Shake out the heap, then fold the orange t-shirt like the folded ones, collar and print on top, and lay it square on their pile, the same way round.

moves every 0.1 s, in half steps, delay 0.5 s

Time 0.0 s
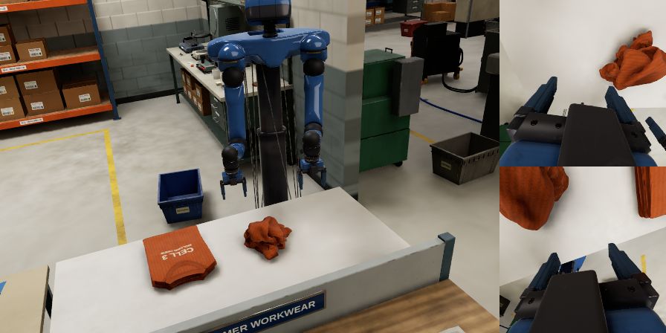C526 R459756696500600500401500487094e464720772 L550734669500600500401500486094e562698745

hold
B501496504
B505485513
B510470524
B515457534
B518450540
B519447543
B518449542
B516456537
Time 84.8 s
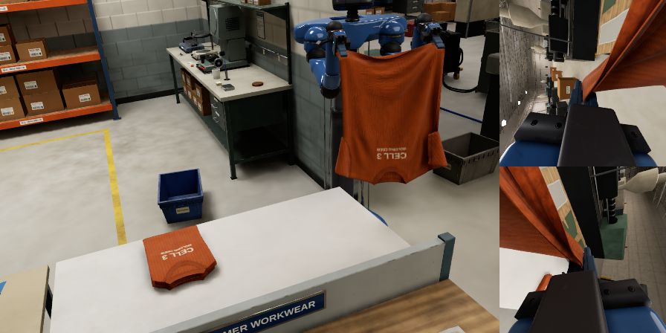C526 R591600709501538408501407462007e589655781 L695599711501537407499593537007e693656783

hold
hold
hold
hold
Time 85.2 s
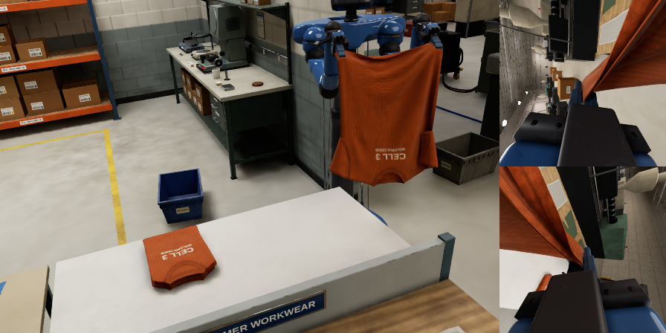C526 R590600709502538408501407462007e588655781 L694599711502537407499593537007e693656783

hold
hold
hold
hold
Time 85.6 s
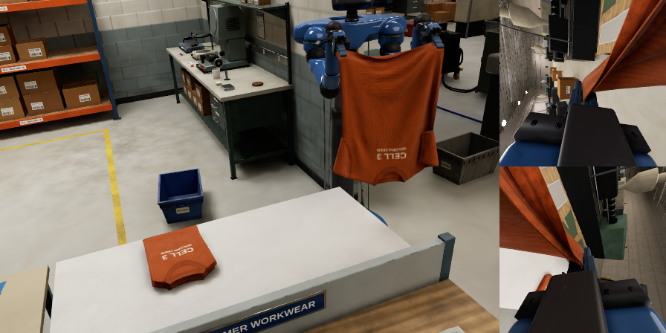C526 R591600709502538408501407462007e589655781 L694599711502537407499593537007e693656783

hold
hold
hold
hold
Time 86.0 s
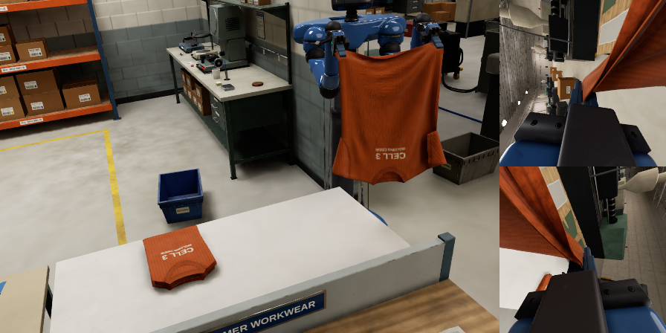C526 R591600709502538408501407462007e589655781 L694599711502537407499593537007e693656783

hold
hold
hold
hold
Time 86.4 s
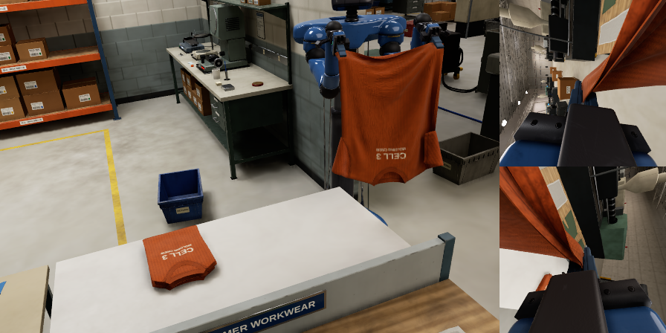C526 R591600709502538408501407462007e589655781 L694599711502537407499593537007e693656783

hold
hold
hold
hold
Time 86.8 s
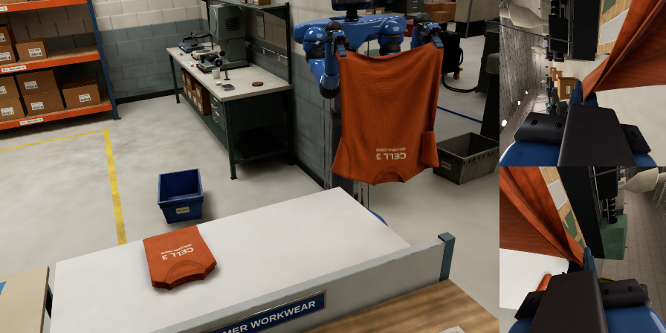C526 R591600709502538408501407462007e589655781 L694599711502537407499593537007e693656783

hold
hold
hold
hold
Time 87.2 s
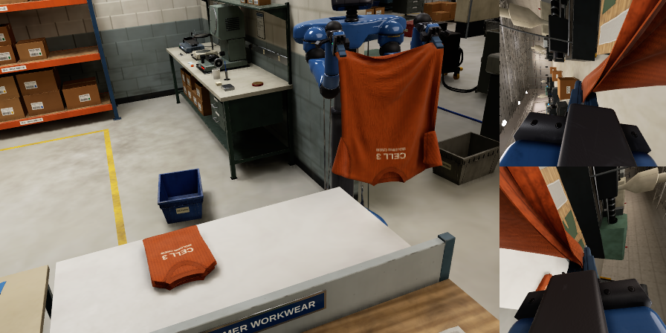C526 R591600709502538408501407462007e589655781 L694599711502537407499593537007e693656783

hold
hold
hold
hold
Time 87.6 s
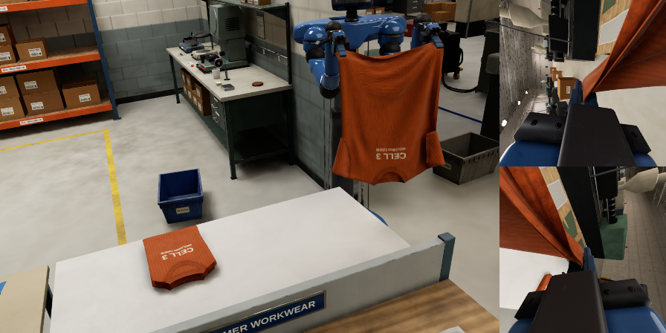C526 R591600709502538408501407462007e589655781 L694599711502537407499593537007e693656783

hold
hold
hold
hold
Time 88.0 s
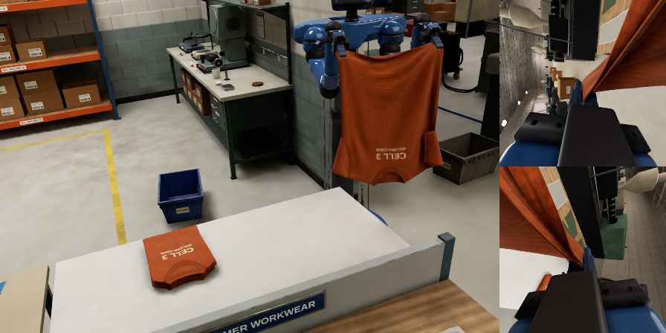C526 R591600709502538408501407462007e589655781 L694599711502537407499593537007e693656783

hold
hold
hold
hold
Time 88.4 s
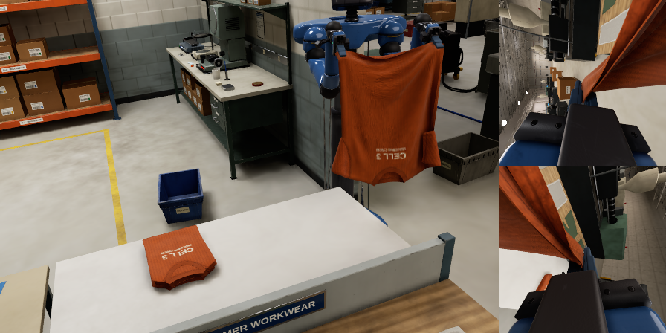C526 R591600709502538408501407462007e589655781 L694599711502537407499593537007e693656783

hold
hold
hold
hold
hold
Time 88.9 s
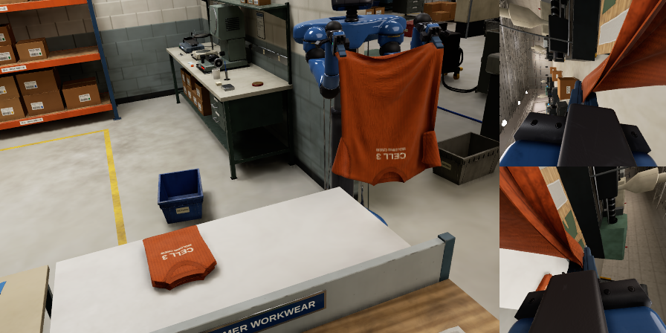C526 R591600709502538408501407462007e589655781 L694599711502537407499593537007e693656783

hold
hold
hold
hold
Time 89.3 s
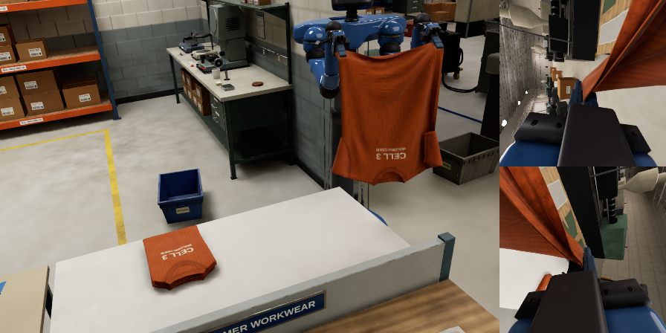C526 R591600709502538408501407462007e589655781 L694599711502537407499593537007e693656783

hold
hold
R530504513501502497500 L535504491502506499500
R561510525503504497500 L573512481502512499500
R578514529503506497500 L591516478503512501500
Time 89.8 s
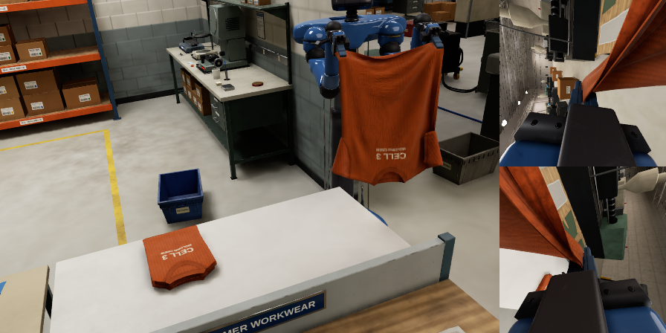C526 R591600709502538408501407462007e589655781 L694599711502537407499593537007e693656783

R581516530503506497500 L591518478503512501500
R574518529503506497500 L580520478502514499500
R562520527502506495500 L567522479504514498500
R553526527502504495500 L555524480504512498500
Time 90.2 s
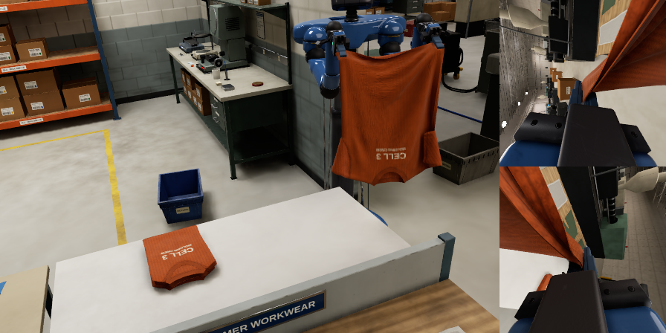C526 R594601711501538408499408462007e595656782 L698600709499538408501592538007e701655783

R551528528502504495500 L548524479502512499500
R553528527504506494500 L545528478504512498500
R554530524505506496500 L548530479504512498500
R554532522503504497500 L544532481502514499500
